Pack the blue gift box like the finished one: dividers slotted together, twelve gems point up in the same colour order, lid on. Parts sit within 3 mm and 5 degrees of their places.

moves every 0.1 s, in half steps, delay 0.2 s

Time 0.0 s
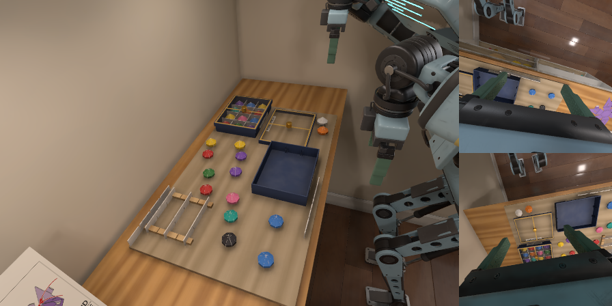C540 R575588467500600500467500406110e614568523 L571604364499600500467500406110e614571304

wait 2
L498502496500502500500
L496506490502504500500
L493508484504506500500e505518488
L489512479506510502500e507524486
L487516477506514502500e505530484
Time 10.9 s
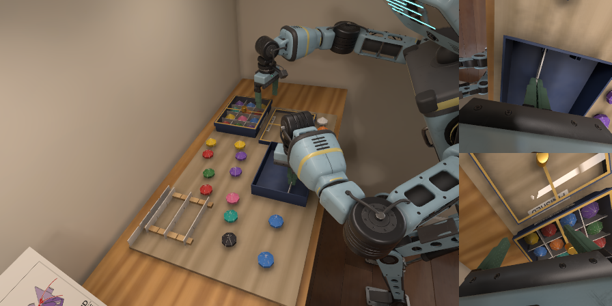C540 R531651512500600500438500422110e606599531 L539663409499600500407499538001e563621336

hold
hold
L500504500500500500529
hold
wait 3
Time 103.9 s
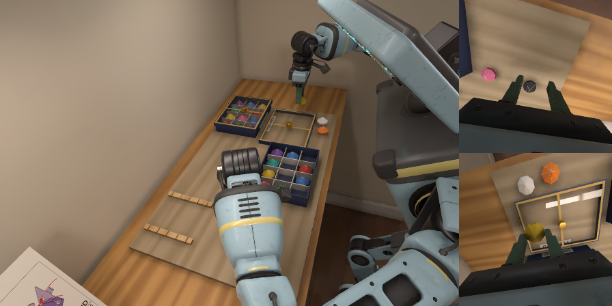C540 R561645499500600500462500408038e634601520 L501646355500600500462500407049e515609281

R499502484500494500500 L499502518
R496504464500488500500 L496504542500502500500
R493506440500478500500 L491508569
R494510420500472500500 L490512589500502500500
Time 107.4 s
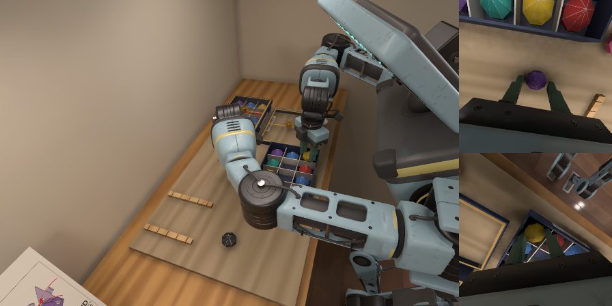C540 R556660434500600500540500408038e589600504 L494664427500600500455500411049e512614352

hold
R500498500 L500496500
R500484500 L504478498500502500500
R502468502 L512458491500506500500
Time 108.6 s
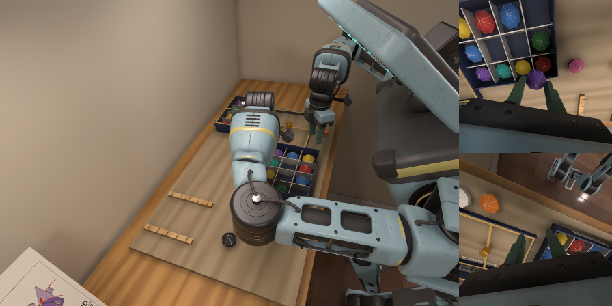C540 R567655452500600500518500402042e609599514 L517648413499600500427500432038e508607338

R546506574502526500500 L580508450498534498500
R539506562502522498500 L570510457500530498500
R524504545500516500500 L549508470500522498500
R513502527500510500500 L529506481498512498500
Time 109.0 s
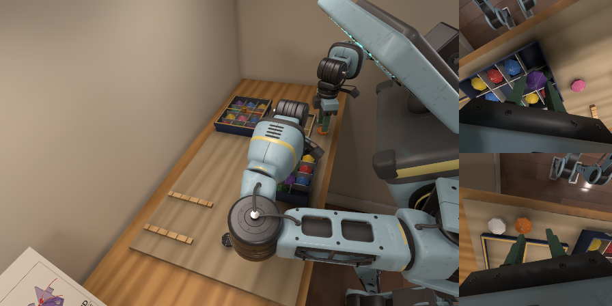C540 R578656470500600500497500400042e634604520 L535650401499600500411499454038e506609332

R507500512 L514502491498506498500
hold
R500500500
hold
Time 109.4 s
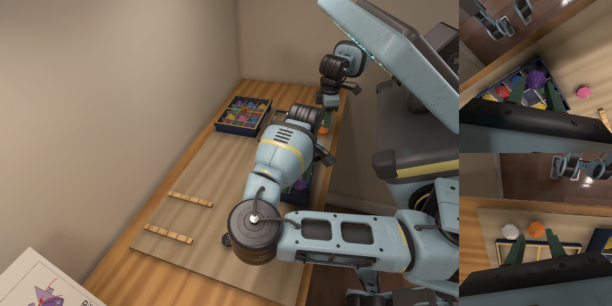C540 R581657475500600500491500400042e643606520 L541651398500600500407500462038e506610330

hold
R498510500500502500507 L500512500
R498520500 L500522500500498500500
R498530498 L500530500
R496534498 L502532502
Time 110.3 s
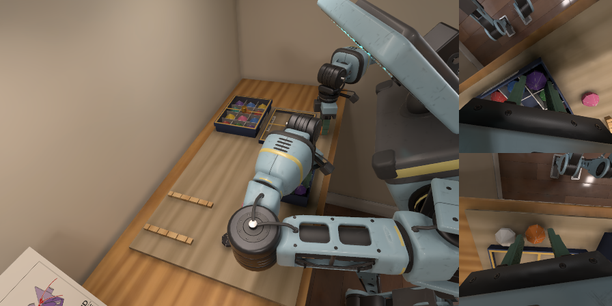C540 R580664475500600500490500401049e642608520 L541659398500600500408500461038e506615330

hold
R500500500500500500488 L500500500502500500504
hold
hold
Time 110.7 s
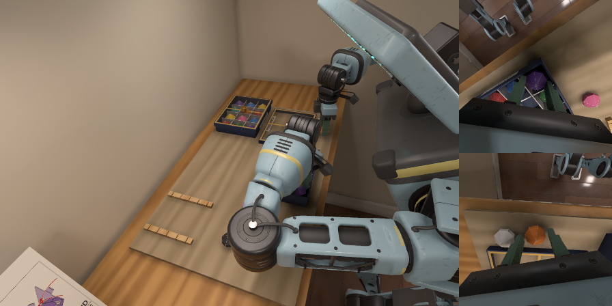C540 R580665475500600500490500401041e642609520 L541659398500600500408500461039e506615330

hold
R498490498 L500492500
R496472496e492484500 L500478500
R485454485500504500497e472476501 L494472500
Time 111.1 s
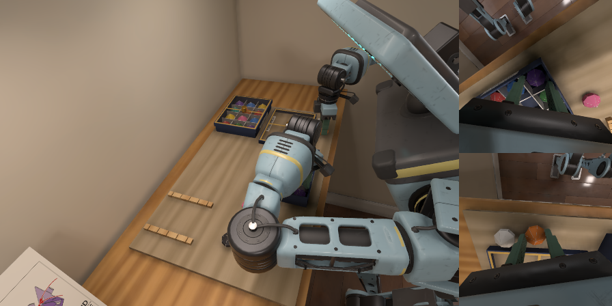C540 R580665474500600500490500401038e642609520 L541659398500600500408500461042e506615330

R470440465500508500496e442468499 L486474501e500490500
R455444446500508500508e414464494 L466484500498502500500e498488490
R445458435500510500500e397462485 L442494499500506500500
R440476429500512500500 L424500500500508500500
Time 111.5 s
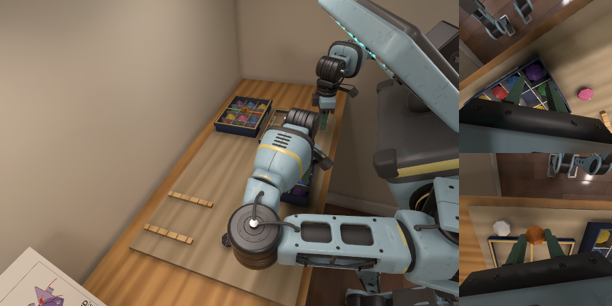C540 R575654469500600500486500401038e636604520 L539654398500600500408500461042e506613330

R438490425500512500500 L414502500500508500500
R436500425498512500500 L412500500500508502500
R436506425498514500500e400486455 L410500500500510502500
R436508425500514500500e405482449 L412500500500510502500
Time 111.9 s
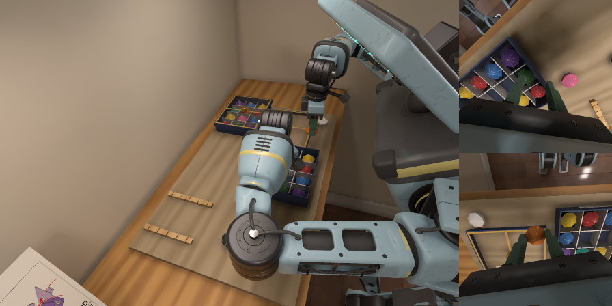C540 R562649453500600501477501403038e612597515 L522653398500600500406500467042e506612324

R436508425500512502500 L412502500502508502500
R442510429498510502500 L420502500502506502500
R449510438498510500500 L432502499500506500500
R460506454500508500500 L450506500500506500500
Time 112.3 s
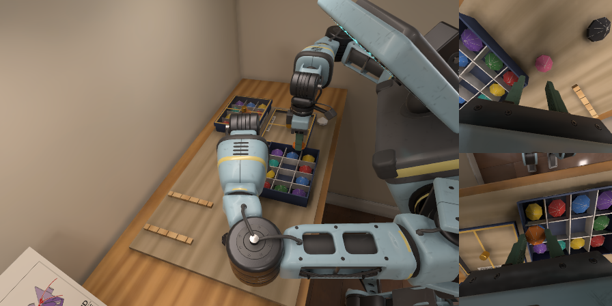C540 R548651436500600500468500405038e590594504 L502653398500600500404500473042e506612322

R474502469500506502500 L468512502500504502500
R487502485 L484514501
hold
R500500500
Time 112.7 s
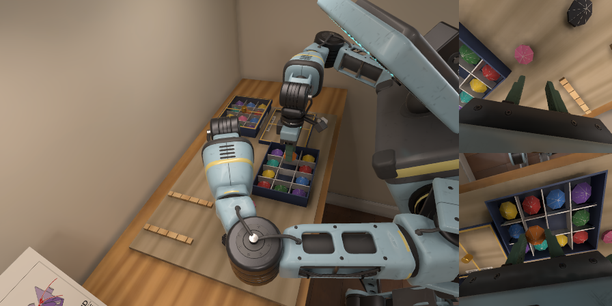C540 R540652427500600500462500407038e579594494 L492655397500600500403500477042e506613322

hold
hold
R500500500
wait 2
R500510500
R502522502
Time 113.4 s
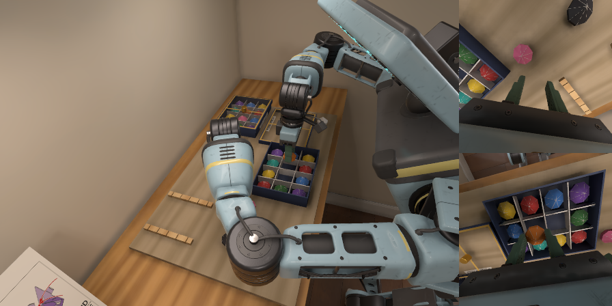C540 R540653427500600500462500407038e579595494 L492655398500600500403500477042e506613322

R502530502e500506502
R500532502e498510500
R500524500e498512500 Le500496498
R500516500
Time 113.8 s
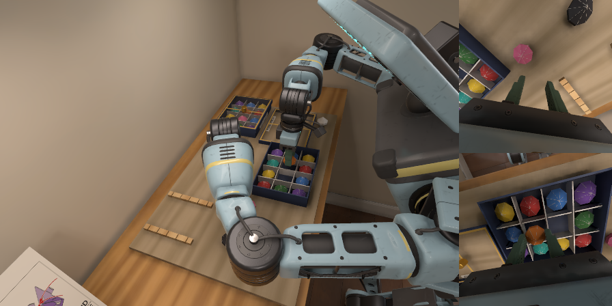C540 R540657427500600500462500407038e578596494 L492655398500600500403500477042e506613322

hold
L500502500
hold
hold
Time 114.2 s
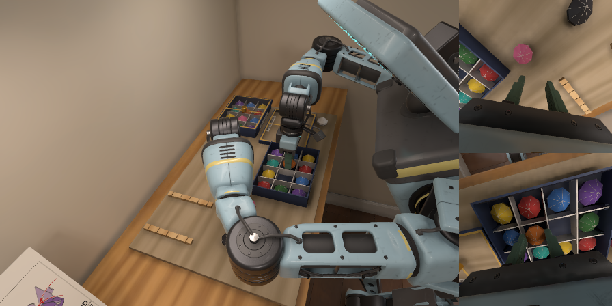C540 R540660427500600500462500407038e578598494 L492655398500600500403500477042e506612322

R500500500500500500510 L500500500500500500507
R500500500500500500508
hold
hold
R500498500
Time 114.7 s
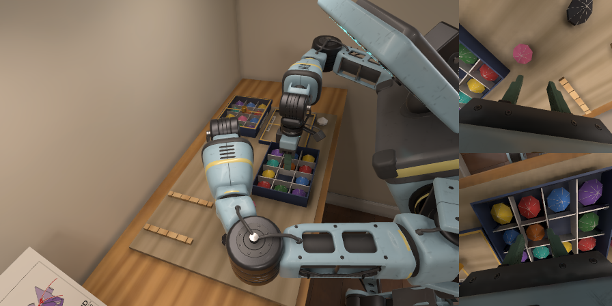C540 R540660427500600500462500407046e578598494 L492655398500600500403500477049e506612322

R500482500 L504500498
R500468502 L510500494
R503470514 L515500489500498500500
R506480532 L521500485500496500500
R509490560 L525500483500496498500
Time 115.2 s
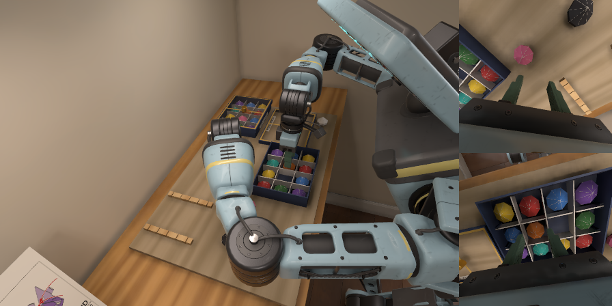C540 R540657427500600500462500407046e578596494 L493655397500600500403500477049e506612322

R512498584 L527500483500496498500
R517504595e569508553 L527498483500496500500
R517506595500502500500e572504548 L523498485
R515506595 L517500487500498500500
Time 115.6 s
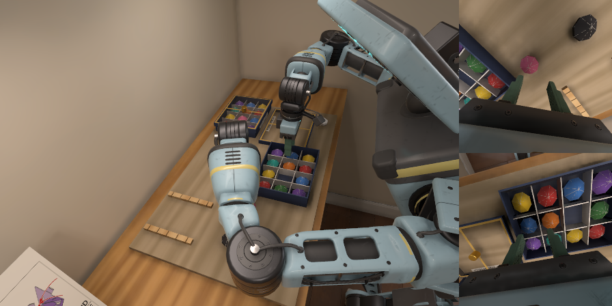C540 R542654440500600500462500407046e587596502 L498656393500600500404500474049e506613317

R517506597 L515502489
R517506599 L510500492
R515506595 L508500496500498500500
R512506586
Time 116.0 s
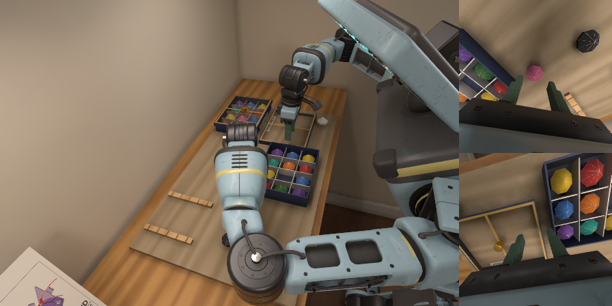C540 R546655461500600499462499408046e604599512 L503655390500600500404500472049e506613314

R512504572
R508504550
R505502530e516496503 Le500500498
R503500514
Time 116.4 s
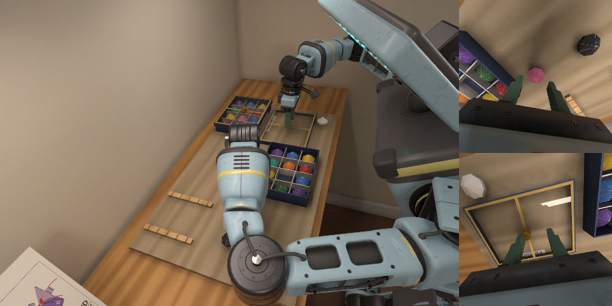C540 R549657480500600499462499408046e617602517 L504655390499600501404500471049e506613313

hold
hold
hold
hold
L500508500
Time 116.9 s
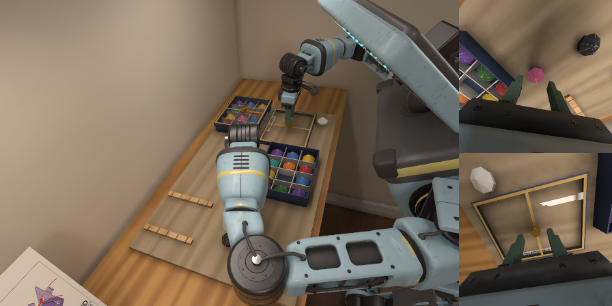C540 R550657484500600500462500408046e619602518 L504655390500600500404500471049e506613314

L500518498
L500530498
L500534498500502498500
L500528500
L500520500
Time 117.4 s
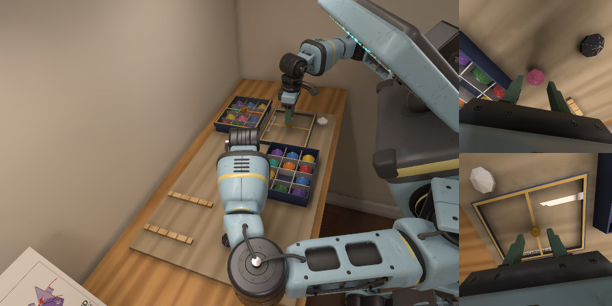C540 R550657484500600500462500408046e619602518 L504660390500600500404500471049e506617313

L500510500
hold
hold
R500500500500500500492 L500500500500500500487
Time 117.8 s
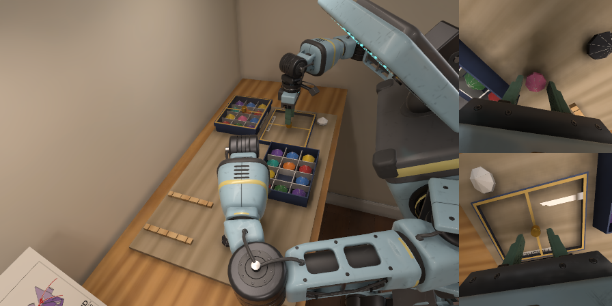C540 R550657484500600500462500408046e619602518 L503664390500600500404500472049e506618313

hold
hold
hold
L502490502
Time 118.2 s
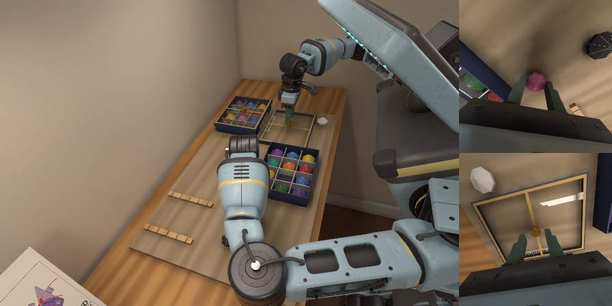C540 R550657484500600500462500408038e619602518 L503664390500600500404500472038e506618313

L504472504
L515454513500498500500e497470516
L533442528500496500500
L552446543498494500500
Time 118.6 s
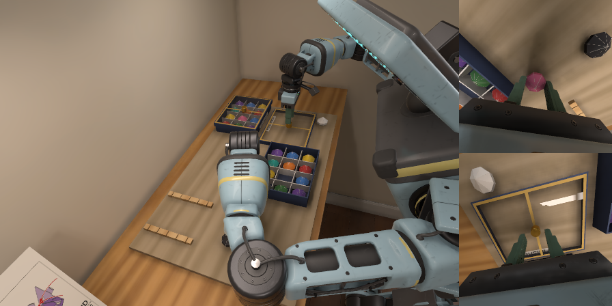C540 R550657484500600500462500408038e619602518 L504660390500600500404500472038e506617313

L565462555498494500500
L571482559500492500500
L573494558500492500500
L569502557500494500500e509492568
